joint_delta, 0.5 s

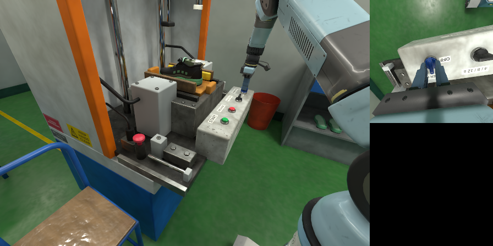R joints 39 56 -29 72 28 58 -81, 635 -657 821, 1 0 -100, -17 99 0, 22. Camera 346 310 1173, 50 -67 -55, -78 -62 5

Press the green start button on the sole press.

R454403488597473497511495
